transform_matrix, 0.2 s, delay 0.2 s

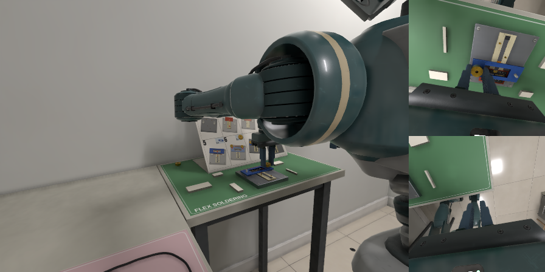R 308 -172 956, -1 0 -100, 17 -99 0, 15. L 390 54 892, 0 0 -100, -11 99 0, 25. Base. Camera -232 440 1161, 95 -22 -21, -24 -97 -6
right matrix: 0.985 0.173 -0.006 0.308 0.173 -0.985 -0.002 -0.172 -0.006 0.001 -1.000 0.956; gripper: 0.015
left matrix: -0.994 -0.113 -0.003 0.390 -0.113 0.994 0.000 0.054 0.003 0.000 -1.000 0.892; gripper: 0.025
base: 0.000 0.000 0.000

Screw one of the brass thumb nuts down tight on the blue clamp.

right matrix: 0.985 0.173 -0.006 0.308 0.173 -0.985 -0.002 -0.172 -0.006 0.001 -1.000 0.957
left matrix: -0.661 0.750 -0.002 0.390 0.750 0.661 0.002 0.054 0.003 0.000 -1.000 0.893; gripper: 0.021
